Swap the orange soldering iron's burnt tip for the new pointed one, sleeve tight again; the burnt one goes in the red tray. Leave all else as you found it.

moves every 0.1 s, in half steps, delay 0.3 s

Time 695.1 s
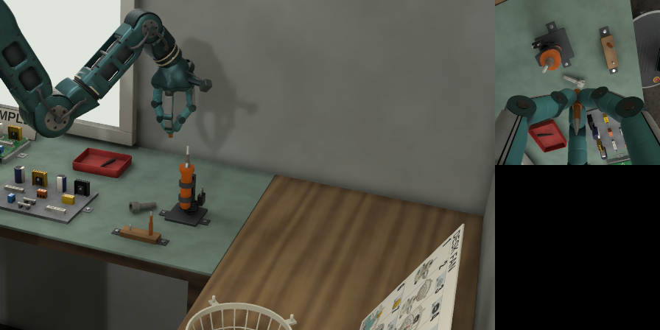C525 R473679677500600499409499458004t500490652i508505652m490506652e414657636

hold
R500504500
hold
hold
R500504500
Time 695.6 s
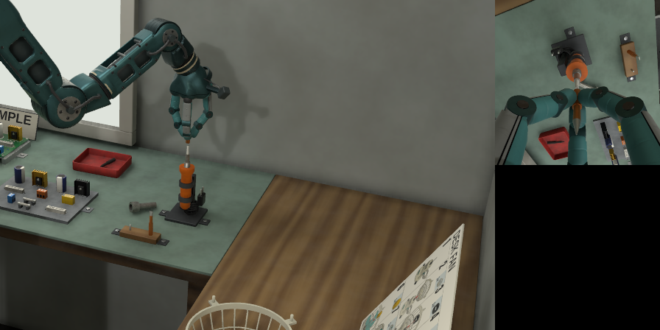C525 R481685683500600500410500457004t500490652i508505652m490506652e417655638

R500506500500498497500
R499510498
R499510498500500497500
R500512500
R500512500
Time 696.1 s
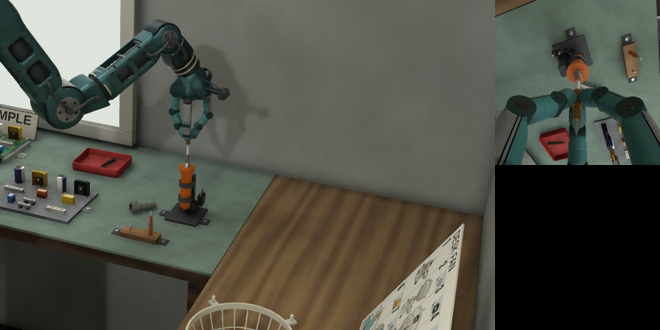C525 R481686683501600500410501457004t500490652i508505652m490506652e417655638

R500514500
R500518500
R500518500i485490490m516490490
R500518500
R500512500
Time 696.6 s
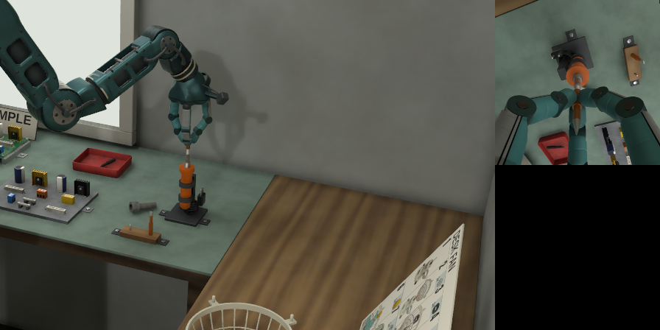C525 R481689683502600500410502457004t500490652i508505652m490506652e415656637

hold
Ri485490490m516490490
Ri485490490m516490490
Ri485490490m515490490
Rt500506497i493495496m507495496
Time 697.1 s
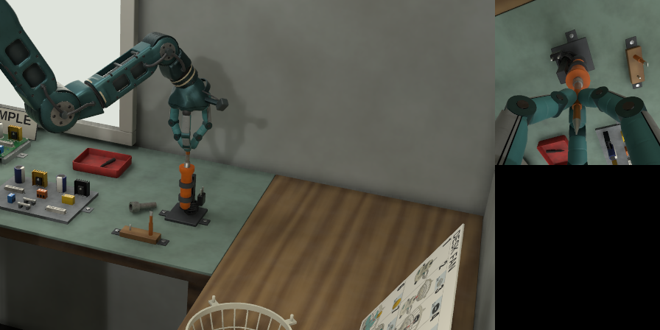C525 R481692683502600500410502457004t500490652i508505652m490506652e415657636

Rt500499500i500500501m500500501
Ri501500500m499500500
Rt500498500i501501500m499501500
Rt500498500i502501499m498501499
Rt500497499i503502499m497502499
Rt500491500i509505500m492504500
Rt500487500i513507500m488507500
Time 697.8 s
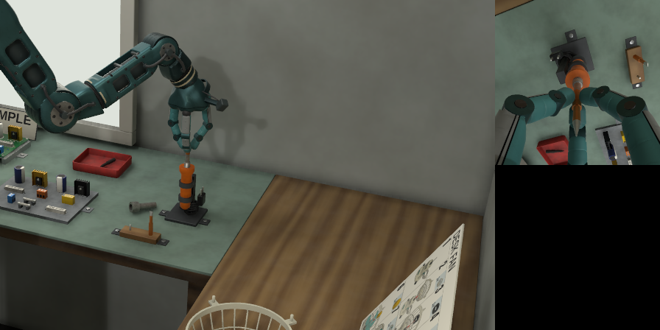C525 R481693683502600500410502457008t500487652i510506653m489507653e415657636

Rt500483500i516509500m485509500
Rt500488500
Rt500493500
hold
hold
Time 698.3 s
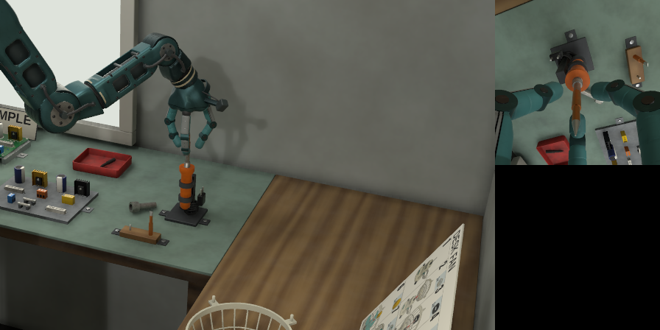C525 R481693683502600500410502457040t500471652i524514652m476514652e415657636

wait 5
R500486500
R500464500
R498432501
R497406502501502502500
R474412512501514502500
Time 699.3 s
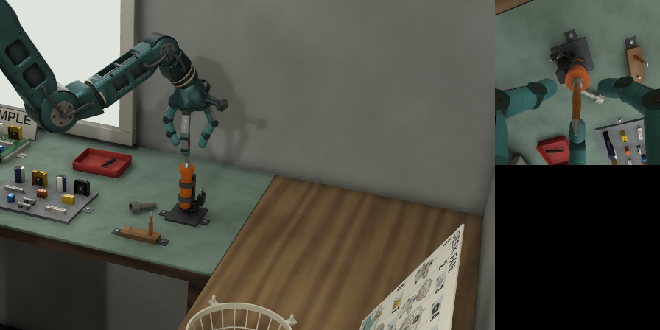C525 R481692683502600500410502457050t500467652i529517652m471517652e415657636

R437446526500532503500
R408488537498548501500
R400518541498560501500
R415544534500568503500
R441562525500574503500
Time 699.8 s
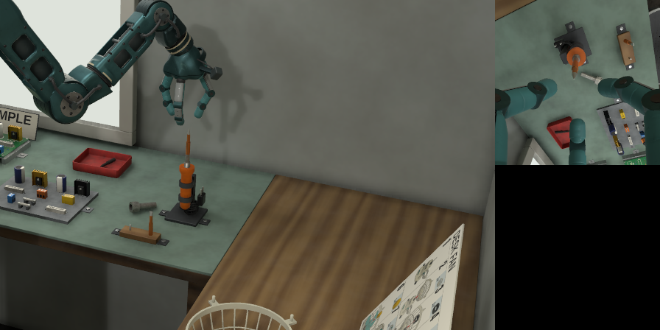C525 R475674685501600501406501466050t500467652i529517652m471517652e417653642

R468576514500578503500
R489584506500578500500
R500586500500578500500
R502586499500578500500
R504588499500572500500
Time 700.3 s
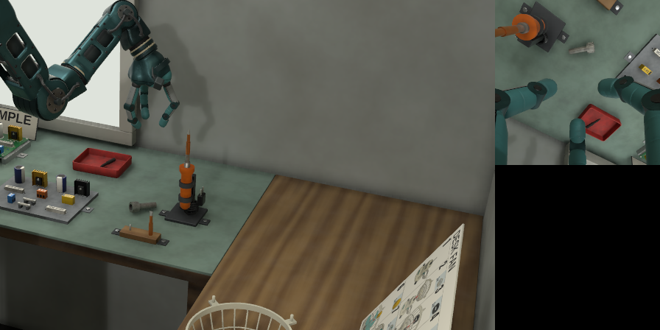C525 R457683692500600500402500519050t500467652i529517652m471517652e406655647

R504594499502562499500
R502584499502542499500
R502568499500522500500
R500542500
R500520500
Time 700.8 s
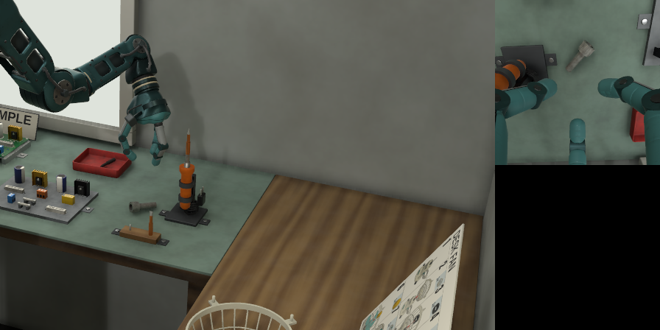C525 R457708693500600500439500579050t500467652i529517652m471517652e409652652

hold
hold
hold
R500504500
R500518500e499520498
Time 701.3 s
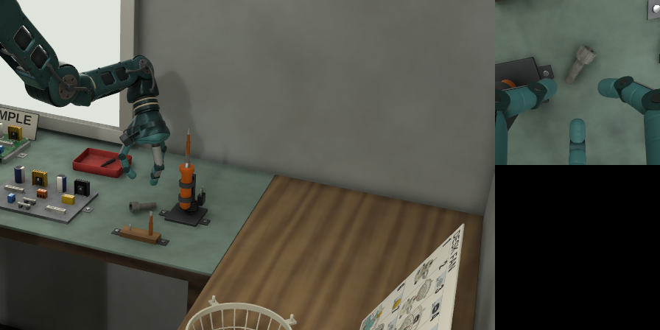C525 R457718692500600500446500584050t500467652i529517652m471517652e411650654

R500530500e499536498
R500532500e498540497
R500520500e499524498
hold
hold
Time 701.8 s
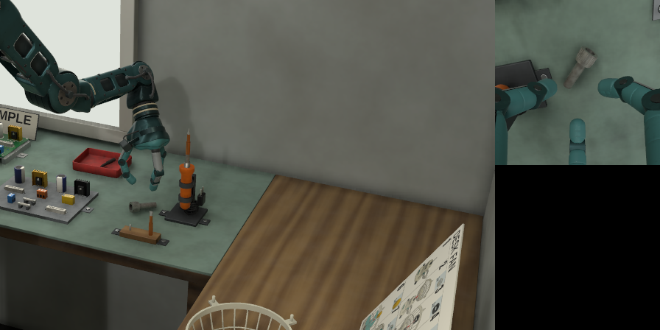C525 R457722692500600500446500584050t500467652i529517652m471517652e411654653

R500500500
hold
hold
R500520503
R498540504500502500500
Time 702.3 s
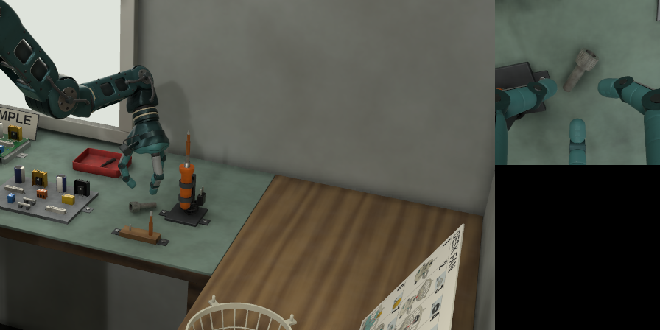C525 R457725692500600500446500584050t500467652i529517652m471517652e411657653

R498550504
R500550503
R500544503
R498534501
R500518500502502499500
hold
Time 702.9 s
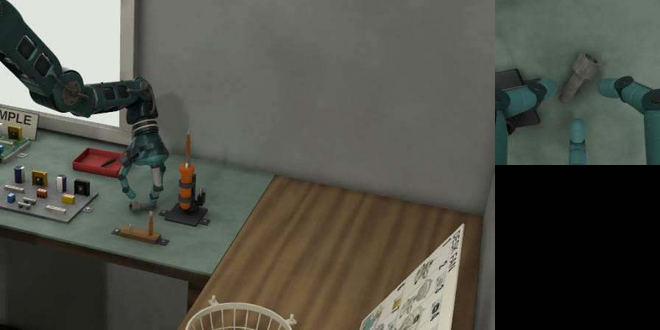C525 R457734693500600499447500585050t500467652i529517652m471517652e413653657

hold
hold
Rt500504500i497498500m503498500
hold
Rt500505500
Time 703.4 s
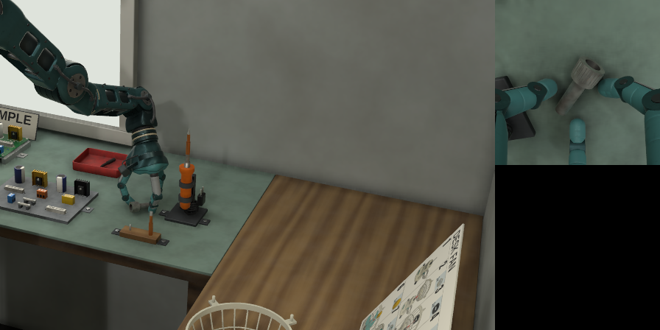C525 R456738693500600500448500585050t500467652i529517652m471517652e414651659

Rt500505500i496498500m503498500
Rt500504500m503498500
Rt500505500i496498500
Rt500505500m503498500
Rt500505500i496498500m503498500
Rt500505500i496497500m503498501
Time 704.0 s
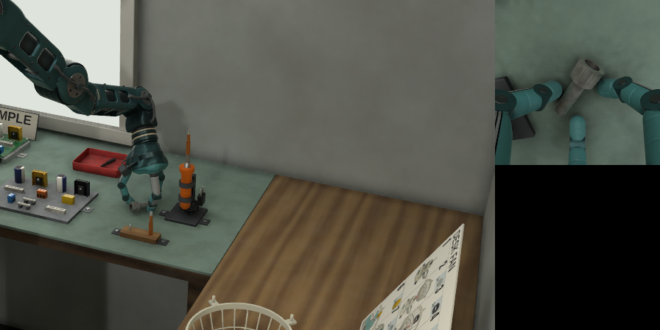C525 R456738693500600500448500585043t500472652i528516652m475515652e414651659

Rt500505500m503498501
Rt500505500i495497500m504498500
Rt500505500m505497500
Rt500499500i495497500m501500500
hold
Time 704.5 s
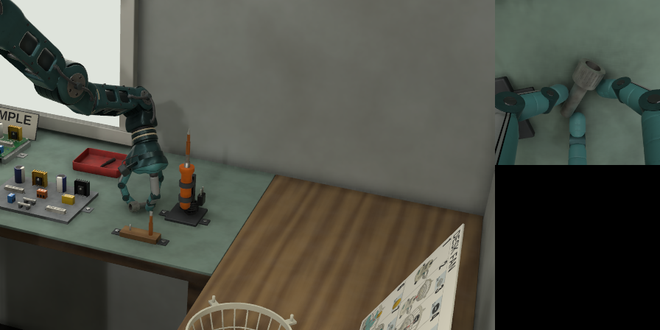C525 R456738693500600500448500585033t500481652i527515653m479512653e414651659

Ri495497499
Ri494497500
hold
R502504499
Ri494496499
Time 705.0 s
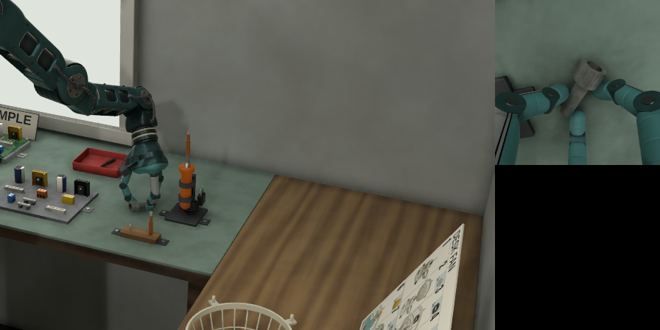C525 R456738693500600500448500585029t500480653i523513653m481511653e414651659

Ri493496499
hold
Ri493496499
R504506499i492496499
hold
hold
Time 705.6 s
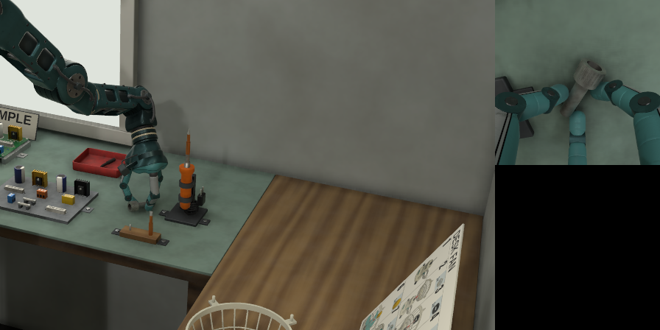C525 R456738693499600500448500585028t500480653i521512654m481511653e414651659

Ri491495498
hold
hold
Ri492495499
Ri493496499
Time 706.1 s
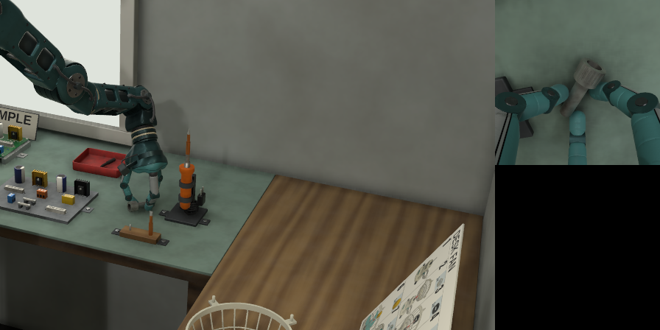C525 R456737693499600500448499585026t500480653i519511655m481511653e414651659

hold
Ri491495498
hold
Ri491495498
Ri490494498
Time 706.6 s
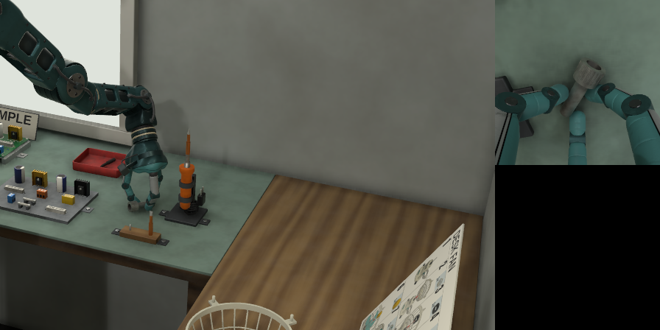C525 R456737693499600500448499585023t500480653i515509655m481511653e414651659

Rt500505498i492495496m506497498
Rt500512495i484491490m513492494
Rt500517492i477487484m520489489
R504504499t500518491
R503498500t500517492i482489488m510494495
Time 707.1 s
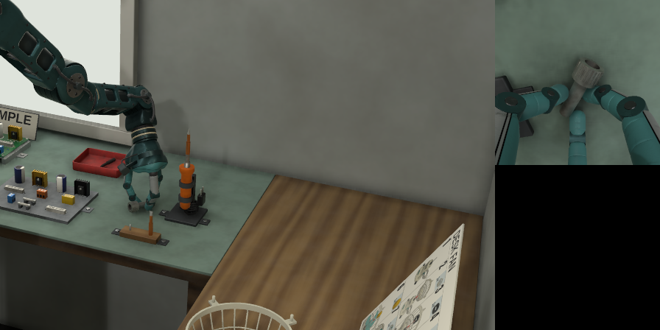C525 R456737693499600500448499585018t500481653i512507654m483510652e414651659

R502492499i485490489m505496497
R502484499i486490490m504496498
R502480499t500519491i487489491m504496498
R499478498i488489491m503495498
R500478500t500519490i488488490m503495497
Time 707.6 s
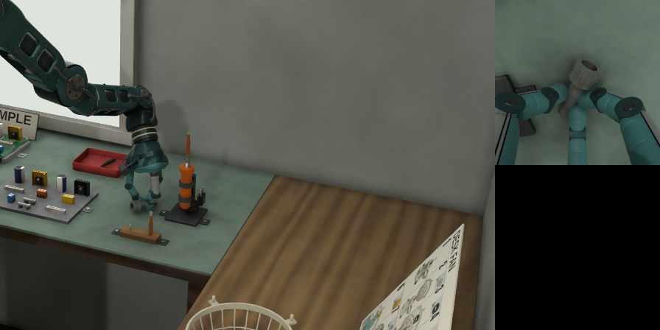C525 R457737693500600500448500585009t500480653i506504651m491505648e414652658

R498478501i488488490m503494497
R499484498i489487490m502494497
R499492498i489486491m502494498
Rt500520490i490486491m501493498
Ri490486491m501493498
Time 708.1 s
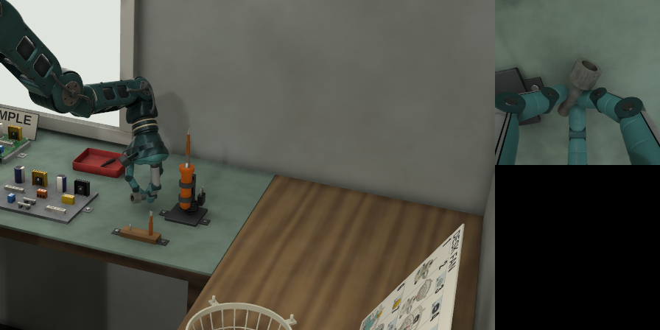C525 R456731693500600500448500585009t500480653i507504651m491505648e412654656

Ri490485491m501493498
R501494502i491485491m500493499
R500482500i491485491m500493499e501480502
R500464500t500520489i491484491m499493499e501462502
R500450500i492484491m499492498e500452500
R500446500t500521489i492484491m499492499e499456498
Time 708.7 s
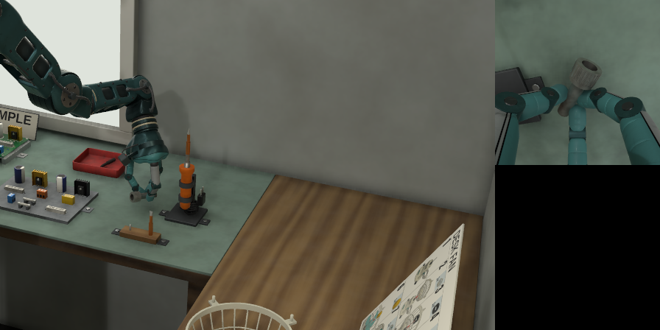C525 R456731693500600500448500585009t500480653i507504651m491505648e412655655

R499448498i492484491m498492499e499458498
R499456498i492484491m498492499e500456500
R500468500i492484491m498491499e502452503
R500484500i492485491m497491499e504468505
Ri492485491m497491499
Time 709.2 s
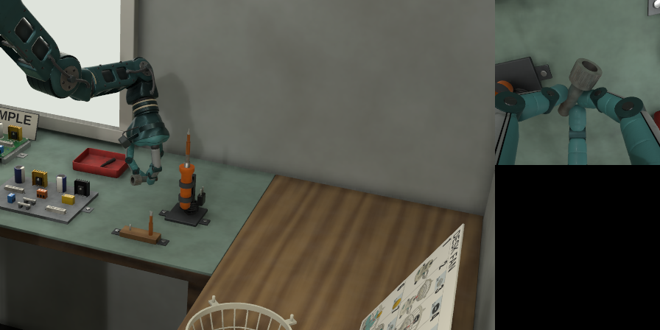C525 R456719693500600500448500585009t500480652i507504651m491505649e411645655

Ri492485492m497491499
Ri492485492m497491499
Ri492485492m497491499
R500496500502500499500i492485492m497491499
R498482501508500487500i492485492m497491499
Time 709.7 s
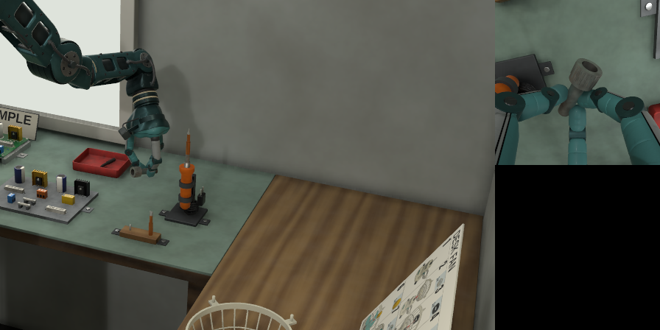C525 R456715693500600500448500585009t500480652i507504651m491505648e412638655

R497466500517502472500i492485492m498491500
R494446495523504460500i492485492m498491500
R494432495529506453500i492485492m498491499
R494424495532506446500i492485492m497491499
R495422496534506442500i492485492m497491499
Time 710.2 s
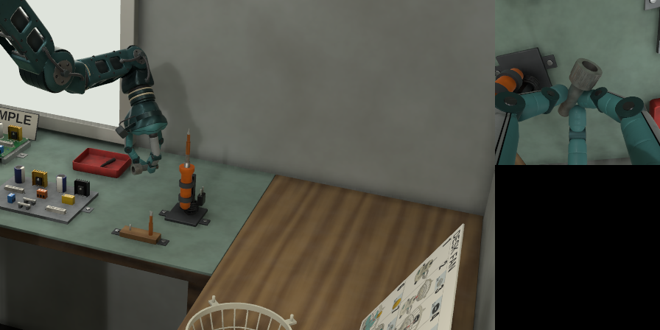C525 R457711693509599505448500586009t500480652i507504651m490506648e407643650

R496420498537506439500i492485492m497491499
R497422500540508437500i492485492m498491499
R499424498540508434500i492485492m498491499
R503424498539506435500i492485492m498491499
R512426493537506437500i492485492m497491499
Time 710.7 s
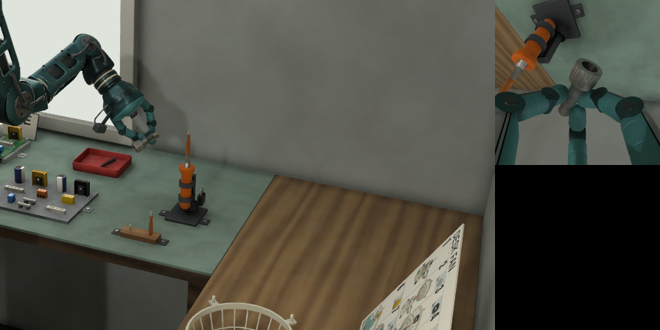C525 R456694693549583527452500588009t500480652i507504651m491505649e391654631

R524432489537506439500i492485492m497491499
R541446484534506442500i492485492m497491499
R556462478531506449500i492485492m498491499
R567482472527506457500i492485492m498491499
R568498471522504463500i492485492m498491499
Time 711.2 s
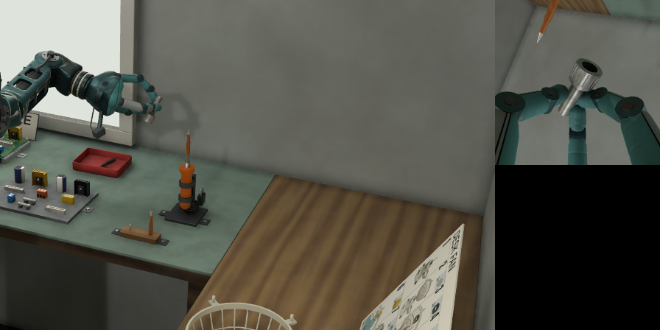C525 R460671692587525543457495590009t500480652i507504651m491505649e384657619

R559514475513502478500i492485492m498491499
R544524482i492485492m498491499
R524528489i492485492m497491499
R509526496i492485492m497491499
R502514499i492485492m498491499
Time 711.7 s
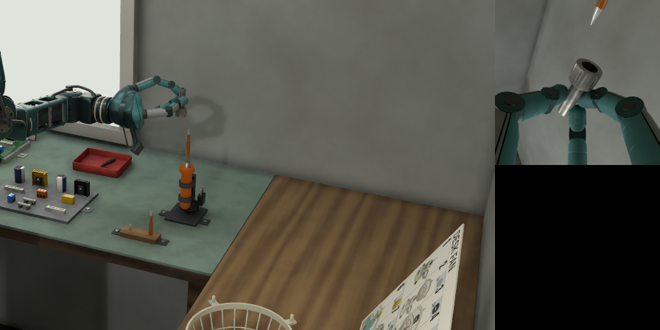C525 R475666685590484541458492590009t500480652i507504651m491505649e387657621

Ri492485492m498491499
Ri492485492m498491499
Ri492485492m498491499
R499502498i492485492m498491499
R497508500502500499500i492485492m498491499
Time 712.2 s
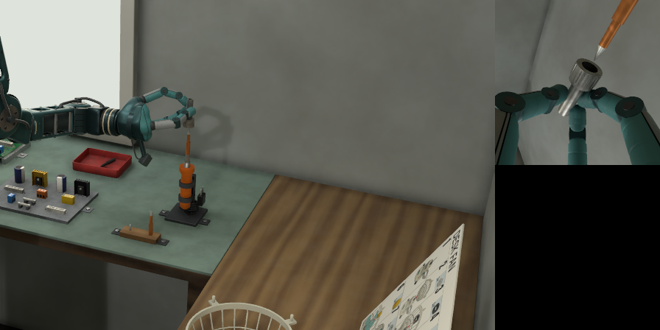C525 R478671684590484541458491590009t500480652i507504651m491505649e388656622

R498516501502500496500i492485492m498491499
R500522503502500496500i492485492m497491499
R500528500i492485492m498491499
R500534500i492485492m498491499
R502538499i492485492m498491499
R500536500i492485492m498491499
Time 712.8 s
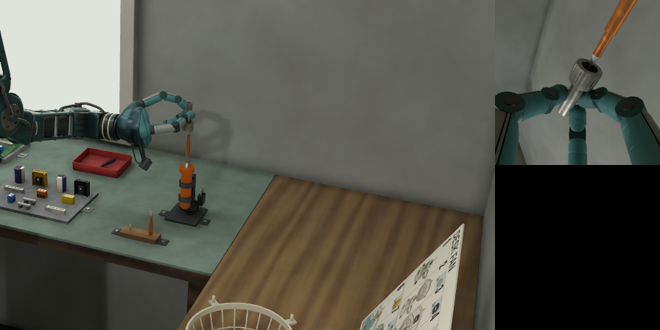C525 R478674684590482540458491590009t500480652i507504651m491505649e389656624

R500530500i492485492m498491499
R500520500i492485492m498491499
Ri492485492m498491499
Rt501521489i492485492m497491499
Rt501521489i492485492m498491499
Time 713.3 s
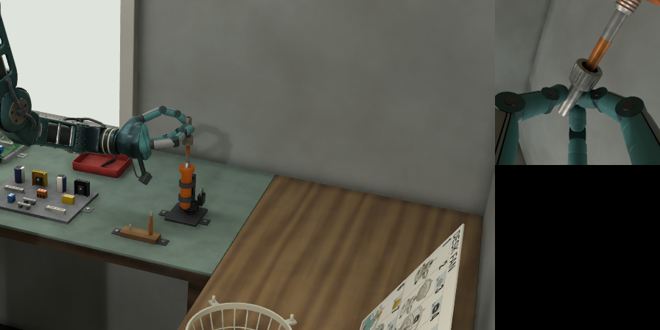C525 R478683684590482540458491590009t500480652i507504651m491505649e392655629

Rt501521489i492485492m498491499
R498504501t501521489i492485492m498491499
R498506501t501521489i492485492m498491499
R500506500t501521489i492485492m498491499
R500506500t501521489i492485492m498491499
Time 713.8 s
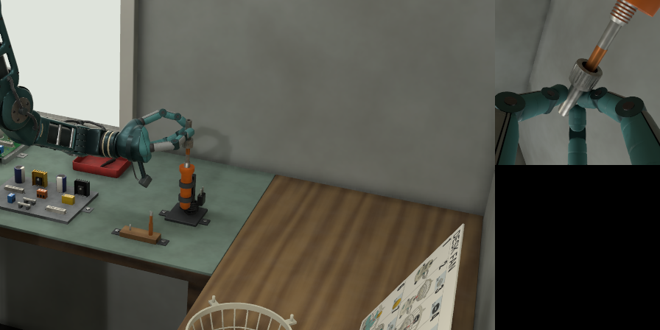C525 R478684684590482540458491590009t500480652i507504651m491505649e392655629

R501504502t501521489i492485492m498491499
Rt501521489i492485492m498491499
R498504501t501521489i492485492m498490498
Rt501521489i492485492m498490498
R499504498t501521489i492485492m498490498
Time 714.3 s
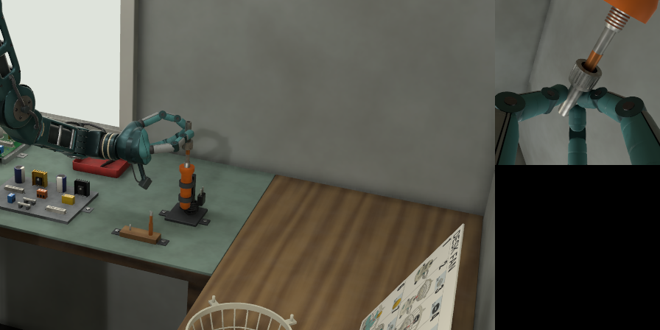C525 R478685684590481540458491590009t500480652i507504651m490506649e393654631

R499504496t501521489i492485492m498490499
R502504496i492485492m498490499
R504506499i492485492m498490499
R503506500i492485492m498490499
R498508501i492485492m498490498
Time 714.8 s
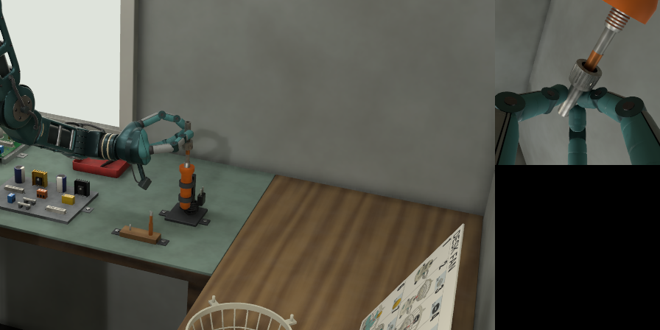C525 R478685684590481540458491590009t500480652i507504651m490506649e393654631

Ri492485492m498490498
Ri492485492m498490498
Ri492485492m498490499
Ri492485492m498490499
R500506500i492485492m498490499
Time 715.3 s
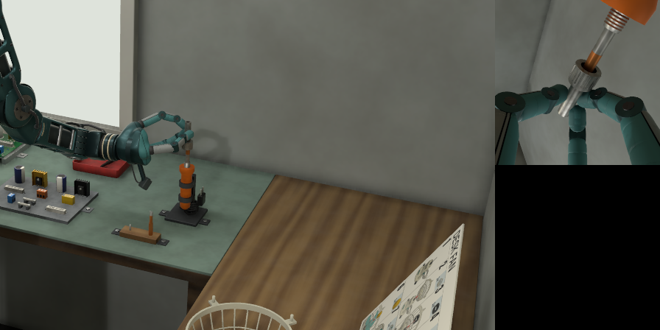C525 R478685684590481540458491590009t500480652i507504651m490506648e393654631

R503502500i492485492m498490498
R503496500i492485492m498490498
Ri492485492m498490499
R501496502i492485492m498491499
Ri492485492m497491499
Ri492485492m497491499
Ri492485492m497491499
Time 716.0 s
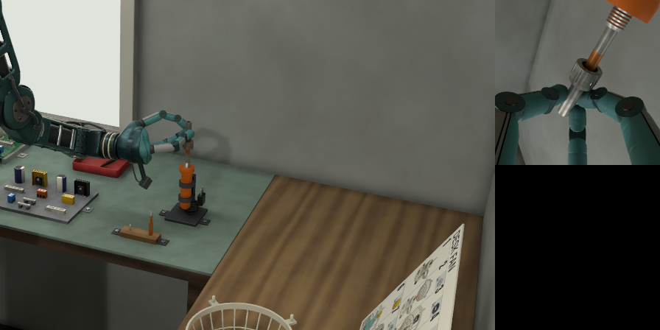C525 R478685684590482540458491590009t500480652i507504651m491505648e393654630

Ri492485492m497491499
Ri492485492m497491499
Ri492485492m497491499
Ri492485492m497491499
Ri492485492m497491499
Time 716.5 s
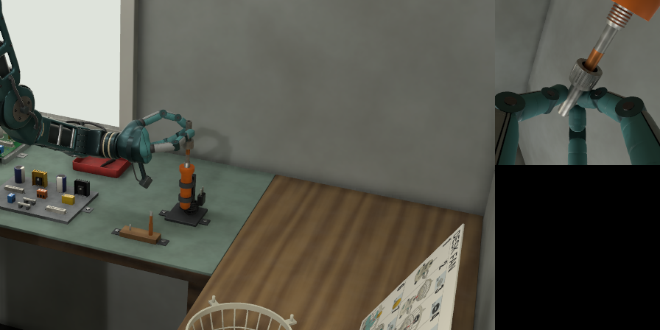C525 R478684684590482540458491590009t500480652i507504651m491505648e393654630

Ri492485492m497491499
R500500500500500503500i492485492m497491499
R500502500498500504500i492485492m497491499
R499504498i492485492m498491499
R499506498i492485492m498491500
R500508500i492485492m497491500
R501506502i492485492m497491499
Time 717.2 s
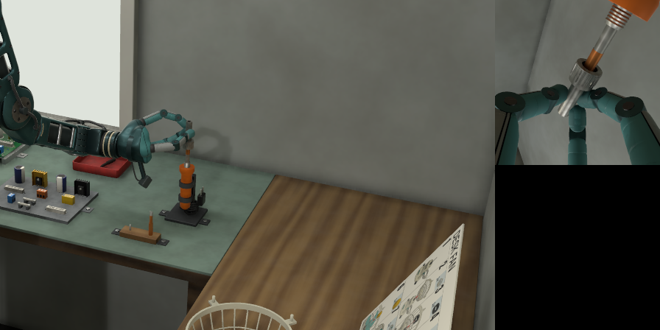C525 R479685684590483540458491590009t500480652i507504651m490506648e393655630

Ri492485492m498491499
Ri492485492m498491499
Ri492485492m498491499
R499500498i492485492m498491499
Ri492485492m497491499
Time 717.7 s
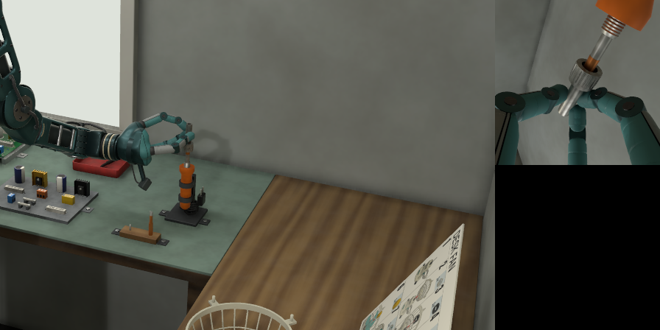C525 R479686684590484541458491590009t500480652i507504651m491505649e393654631

Ri492485492m498491499
Ri492485492m498491499
Ri492485492m498491499
R499500498i492485492m498491499
Ri492485492m498491499
Ri492485492m498491499
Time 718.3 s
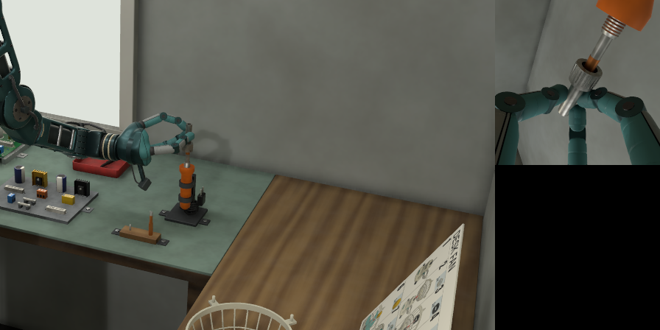C525 R478686684590484541458491590009t500480652i507504651m491505649e393654630

R500500500i492485492m498491499
Ri492485492m498491499
R500502500i492485492m498491499
R500508500i492485492m498491499
R500516500i492485492m498491499
R500524500i492485492m498491499
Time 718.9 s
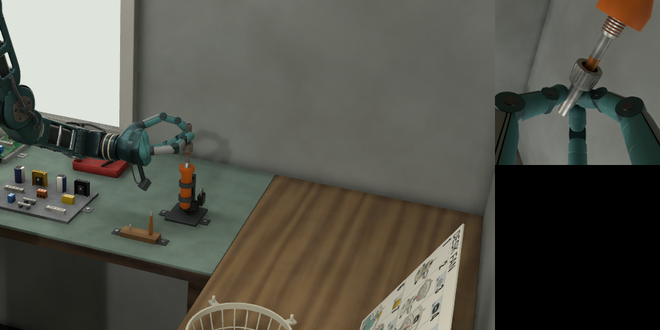C525 R478686684590484541458491590009t500480652i507504651m491505649e393654630

R500526500i492485492m498491499
R500524500i492485492m498491499
R500520500i492485492m498491499
R500516500t501521489i492485492m498491499
R500516500i492485492m498490498
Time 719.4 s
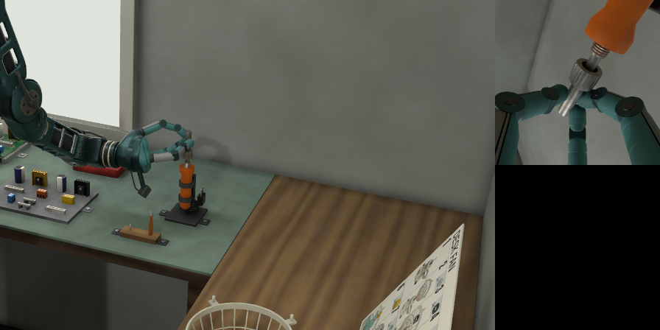C525 R478691684590484540458491590009t500480652i507504651m491505649e396653635

R500516500i492485492m498490498
R500510500t501521489i492485492m497491499
R500504500t501521489i492485492m497491499
Rt501521489i492485492m498491499
Rt501521489i492485492m498491499
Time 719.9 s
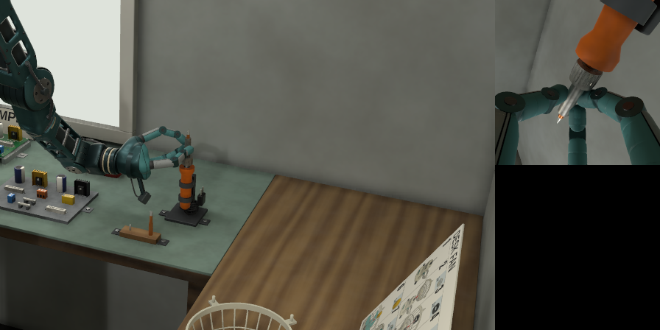C525 R478695684590484541458491590009t500480652i507504651m491505648e400649643

Rt501521489i492485492m498491499
Rt500517492i491490494m500495500
Rt500507497i497495498m499497500
Rt500499500i501500500m499500500
R499502498t500499500m499501500
Rt500499500i502501500m498501500
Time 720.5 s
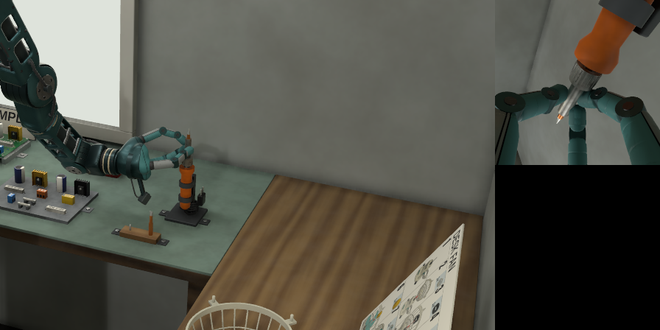C525 R478695684590484541458491590010t500480653i507504652m490506649e401648645

Rt500499499i502501499m497502500
Rt500496499i506503499m494503500
Rt500493499i514508500m491505502
Rt500495500i516509500m492505503
Rt500499500i510506501
Rt500502500i503502501m496502502
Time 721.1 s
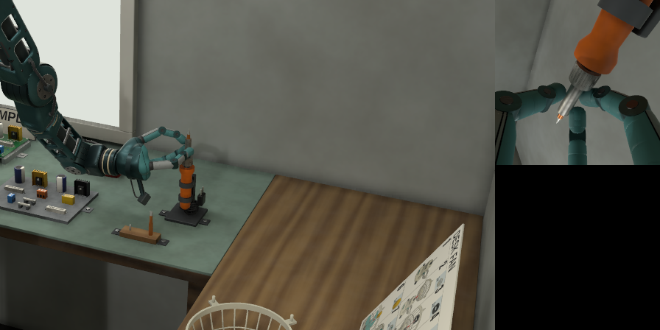C525 R478695684590484541458491590017t500476652i511506651m487507649e401648645

hold
R498498501
R497498500
R496500498
R492500496
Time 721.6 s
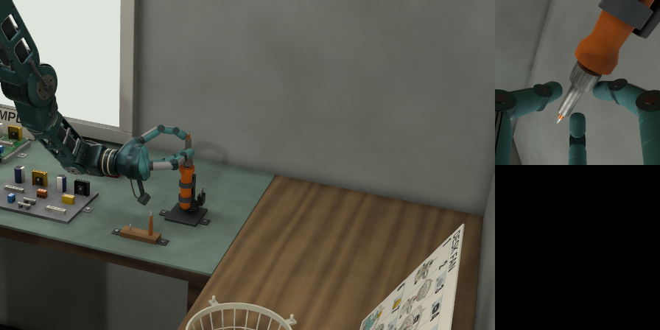C525 R478695684590484540458491590036t500473652i523514652m479512652e401648645

R484496492
R472494486
R462488483
R462482483498502507500
R469476486492504516500
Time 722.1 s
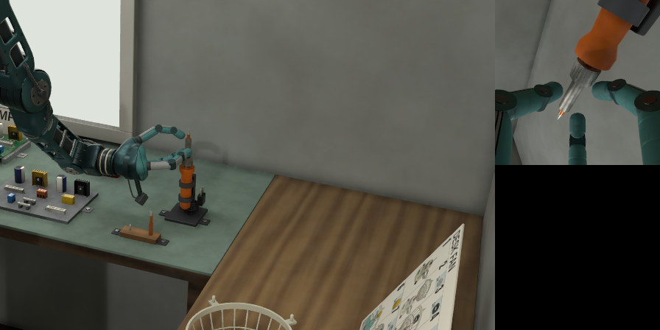C525 R476695683590484540458491590035t500474652i523513652m478513652e398651640

R477470490487504525500
R484464492484502532500
R491460494480498540500
R496456498476494548500
R500456500472486549500
